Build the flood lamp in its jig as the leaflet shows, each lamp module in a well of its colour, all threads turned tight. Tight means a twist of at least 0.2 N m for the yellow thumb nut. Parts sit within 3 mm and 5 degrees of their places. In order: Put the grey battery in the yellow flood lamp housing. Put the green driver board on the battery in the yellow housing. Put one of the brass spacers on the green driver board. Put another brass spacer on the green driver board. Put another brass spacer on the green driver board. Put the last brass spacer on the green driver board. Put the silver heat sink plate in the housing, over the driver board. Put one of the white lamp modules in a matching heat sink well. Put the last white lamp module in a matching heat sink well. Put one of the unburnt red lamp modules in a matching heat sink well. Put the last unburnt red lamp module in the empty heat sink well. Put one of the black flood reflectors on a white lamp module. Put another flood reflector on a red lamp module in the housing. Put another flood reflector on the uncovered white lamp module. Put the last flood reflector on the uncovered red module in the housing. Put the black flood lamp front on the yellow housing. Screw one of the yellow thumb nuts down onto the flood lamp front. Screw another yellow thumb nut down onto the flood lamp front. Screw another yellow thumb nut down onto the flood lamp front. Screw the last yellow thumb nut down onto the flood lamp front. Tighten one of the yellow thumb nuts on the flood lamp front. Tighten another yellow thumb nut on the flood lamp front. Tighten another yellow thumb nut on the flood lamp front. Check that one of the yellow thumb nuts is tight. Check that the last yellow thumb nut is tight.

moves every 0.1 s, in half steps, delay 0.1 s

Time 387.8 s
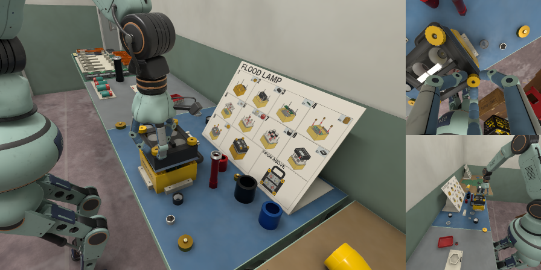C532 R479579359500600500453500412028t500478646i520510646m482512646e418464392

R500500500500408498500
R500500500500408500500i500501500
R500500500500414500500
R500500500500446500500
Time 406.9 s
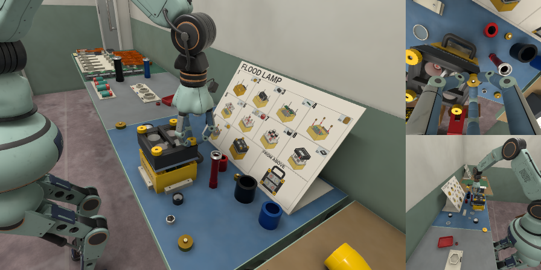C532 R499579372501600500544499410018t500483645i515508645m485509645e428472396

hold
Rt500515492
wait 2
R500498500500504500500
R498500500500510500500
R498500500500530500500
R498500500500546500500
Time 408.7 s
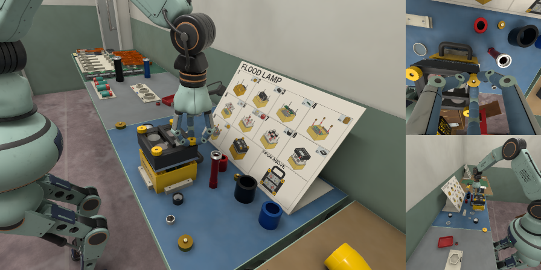C532 R499579372501600500512500401018t500484645i516507645m486510644e428472396

R500500500500552500500
R500500500500532500500i469488477m523481482
Rm522480483
hold
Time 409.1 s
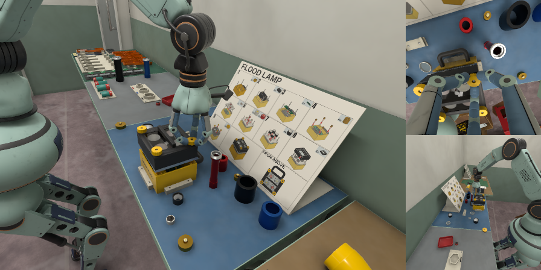C532 R499579372501600500479500402018t500484645i516506645m487511644e428472396

hold
R500500500500514500500i468489477m521479483
R500500500500526500500
R500500500500530500500
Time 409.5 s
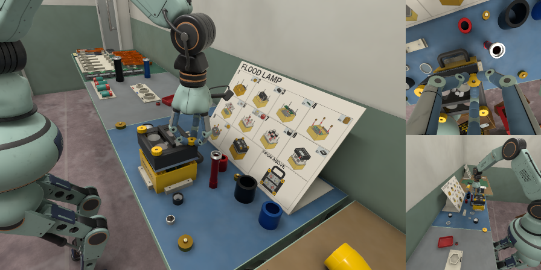C532 R499579372501600499475500403018t500484645i516506645m487510644e428472396

R500500500500530500500
R500500500500520500500t501522487i467490477m521478483
hold
hold
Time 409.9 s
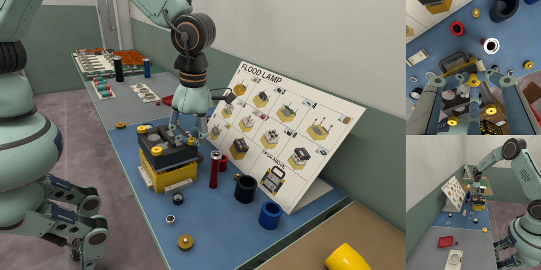C532 R499579372501600499457500410018t500484645i516506645m487510645e428472396

R498500500500514500500
R498500500502526500500t501522486i467491476m520477482
R498500500502530500500
R498500500500530500500
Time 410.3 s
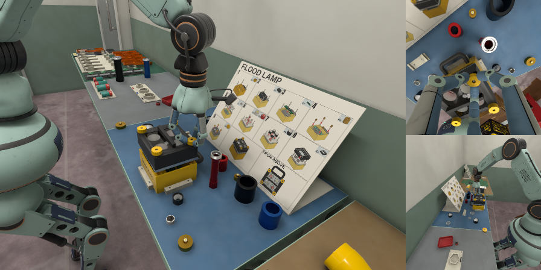C532 R499579372501600500449500414018t500484645i516506645m487510645e428472396

R498500500500520500500
Rt501523486i466493477m519475482
hold
hold
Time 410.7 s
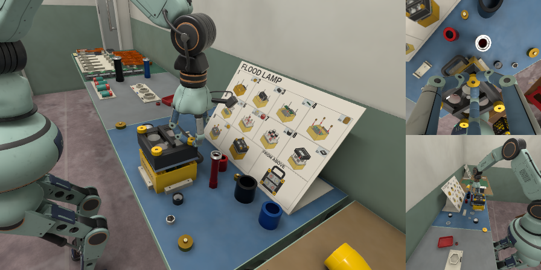C532 R499579371501600500438501421018t500483644i515505644m486511645e428472396

R498498502500514502500
R498498502500526502500t501523487i467494478m519473482
R496500502500518500500t501523487i467495478
Rt501522487i466496478m520472481
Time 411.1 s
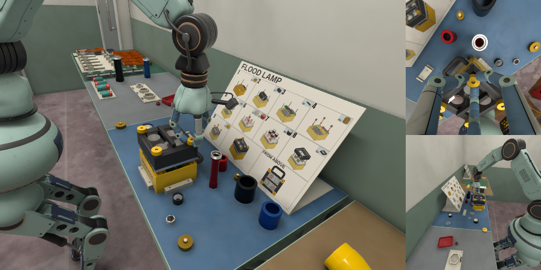C532 R499579371500600500430500428018t500484644i515505644m484508645e428472395

R496498500t501521487m524480481
Rt501516490i467491476m521501491
R488504503500502502500t500514492i475487482m524505489
hold
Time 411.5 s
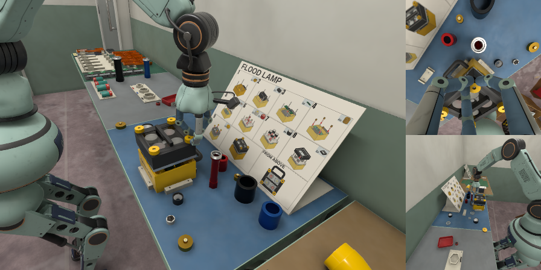C532 R501578371501600500429501429007t500493640i507509641m489488637e428472395

hold
R488496503t500511494i477489484m521505491
R486486503t500506497i483493490m515508496
R488480503t500500501i490496495m508512500
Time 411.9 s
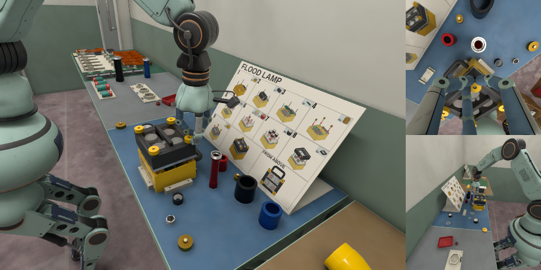C532 R500578371501600500429500430006t500494641i508509642m490490638e428472396

R490476503t500497501i495497497m505513502
R492476501t500494503i499498499m501513504
R494478500t500492504i503497501m499514505
R498486500t500494504m502510504
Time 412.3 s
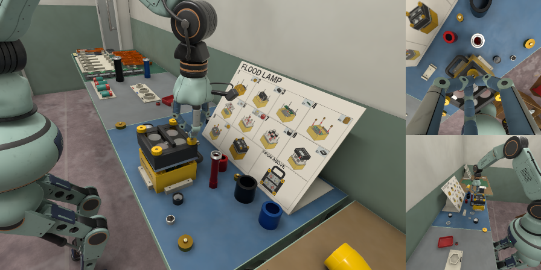C532 R499573371500600500429500430003t500492642i506507642m489499642e426470396

Rt500497502i504500503m499504502
R502500500t500497502i506502503m496503502
Rt500499501i502501502m499501501
Rt500500501i501500502m500500502
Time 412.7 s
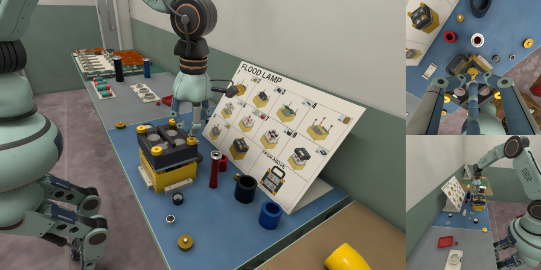C532 R499572371500600500429500430012t500486646i512507645m488507645e425469396

Rt500501500i500499500m500500501
R500500500500496500500i500499500
R500500500500470500500t500497500i502501500m498502500
R500500498500444500500t500492500i506504500m493504500
R500502498500426500500t500489501i509506501m491505501
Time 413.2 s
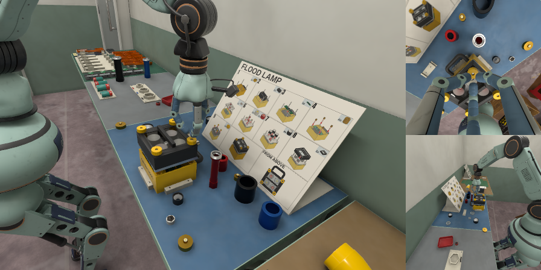C532 R499572371500600500436500423012t500486646i512507646m488507646e425470396

R502502498500416498500
R502502498500412498500m495503500
R500500500500412500500t500498500
R500500500500414500500
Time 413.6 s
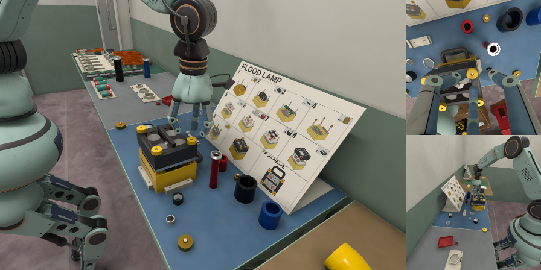C532 R499572371501600500491500400032t500476647i521512647m480512647e425470396

R500502498500418500500
R500502498500450500500
hold
hold
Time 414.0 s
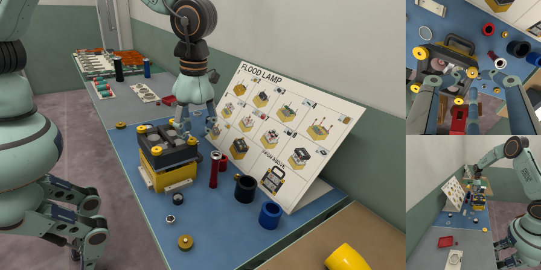C532 R499572371500600500544500410034t500475647i521512647m478512646e426470396

hold
hold
R500512504
R498524506
R498528504
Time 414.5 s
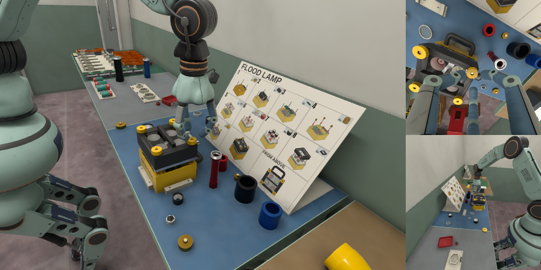C532 R499573371500600500545500410034t500475647i521512647m478512646e426470396

R498526502
R500516500
R500506500
hold
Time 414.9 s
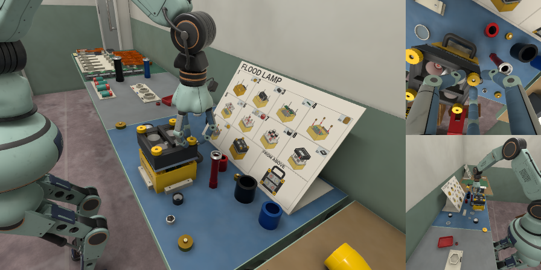C532 R499578372500600500545500410034t500475647i521512647m478512646e427472396

hold
Rt500506500i495497500m505497500
Rt500512500i490494500m510494500
hold
Rt500507497i491495496m508495496
